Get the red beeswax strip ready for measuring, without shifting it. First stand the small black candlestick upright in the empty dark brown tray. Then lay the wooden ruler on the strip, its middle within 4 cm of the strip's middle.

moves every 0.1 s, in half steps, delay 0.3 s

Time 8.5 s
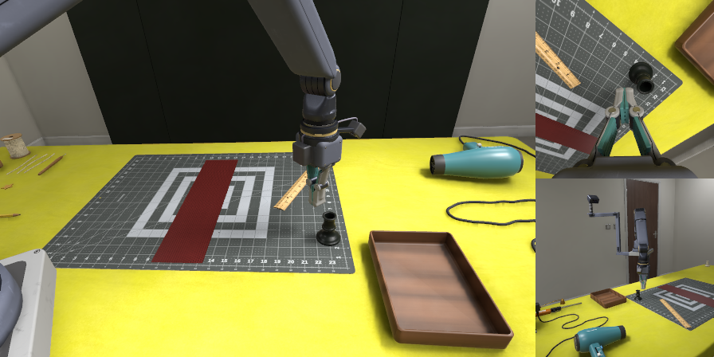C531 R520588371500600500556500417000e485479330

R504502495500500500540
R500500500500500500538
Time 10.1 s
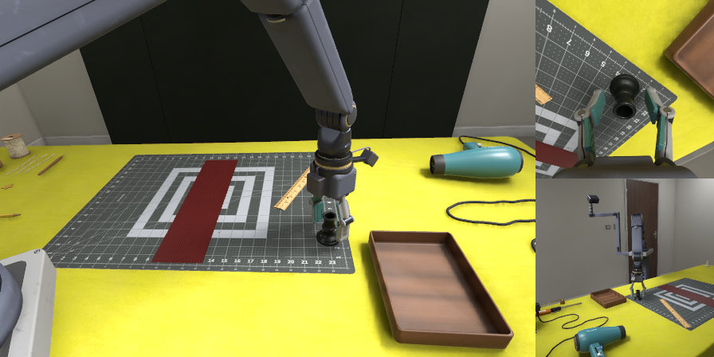C531 R525600366500600500556500417058e490488330

R500500500500500500460
R500500500500500500460
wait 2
R499500498500500500460
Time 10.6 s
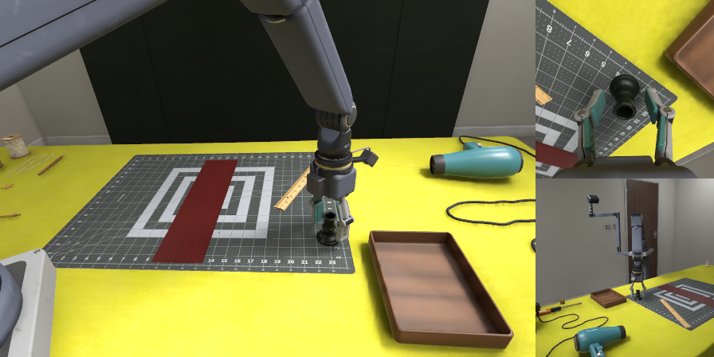C531 R525600366500600500556500417058e490488330

R499500498500500500460
R500500500500500500460
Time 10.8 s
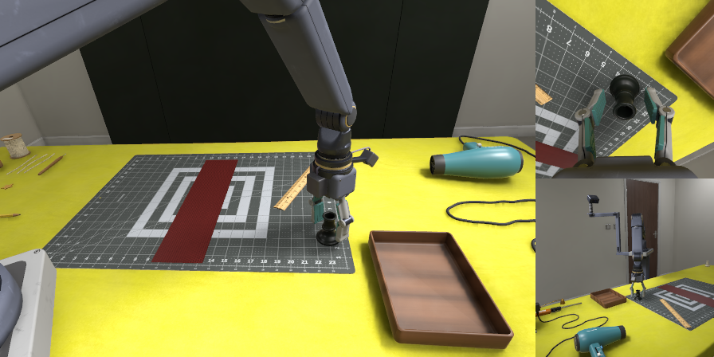C531 R525600366500600500556500417054e490488330

R501500502500500500466
hold
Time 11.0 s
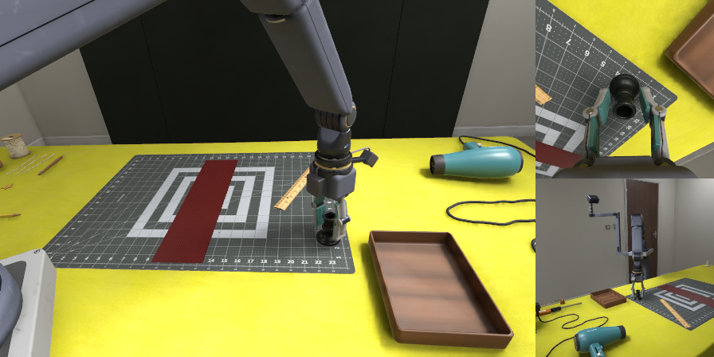C531 R525600366500600500556500417039e490487330

hold
hold
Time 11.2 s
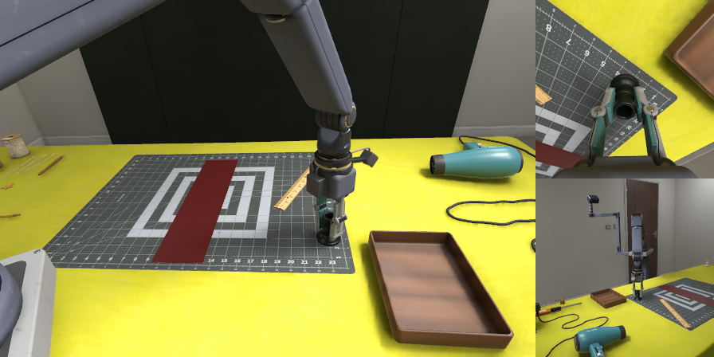C531 R525600366500600500556500417027e490487330

R500490500
R500468500
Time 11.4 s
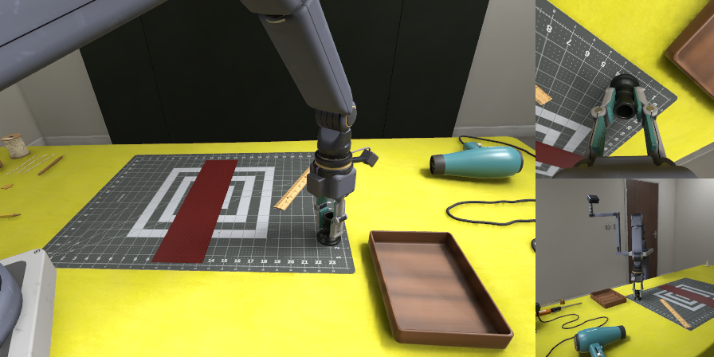C531 R525600366500600500556500417026e490488330

R503450498
R508440491
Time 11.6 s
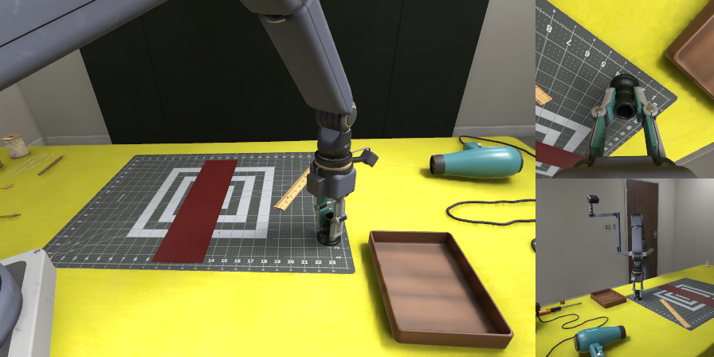C531 R525600366500600500556500417026e490488330

R508452491
R505478496
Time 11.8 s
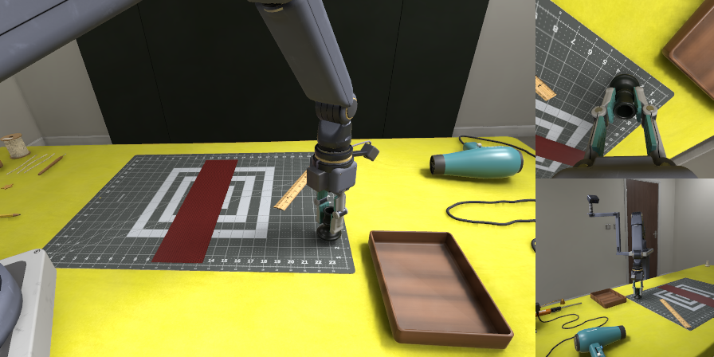C531 R525595366500600500556500417026e489485329

hold
hold
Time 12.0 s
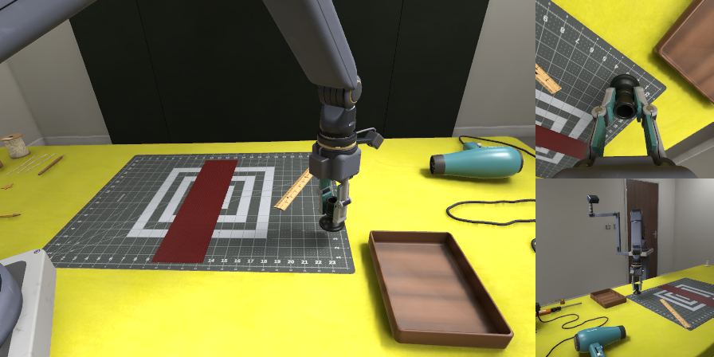C531 R526589365500600500556500417026e488481327

hold
R524498479
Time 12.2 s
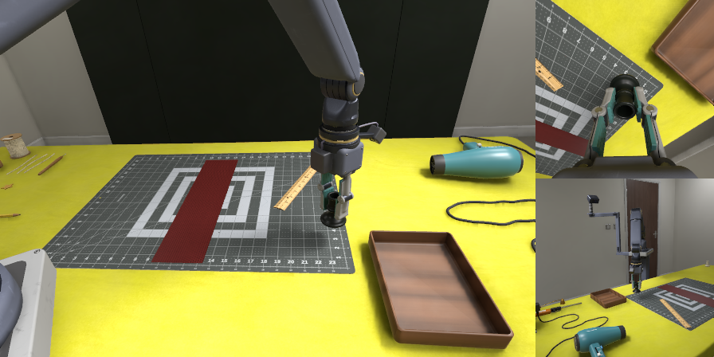C531 R526588365500600500556500417026e488479326

R552496456
R568496441
R574496436
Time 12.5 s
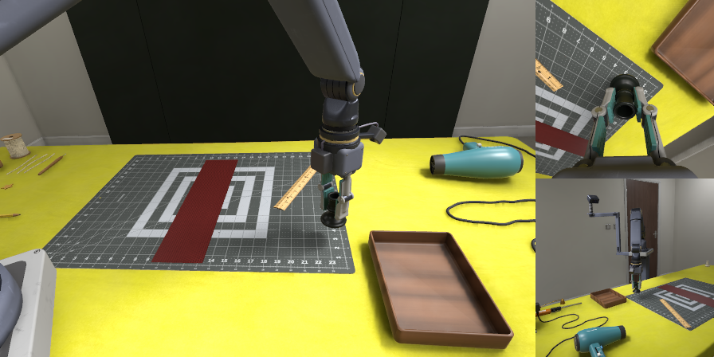C531 R526588365500600500556500417026e488479326

R576496432
R576498432
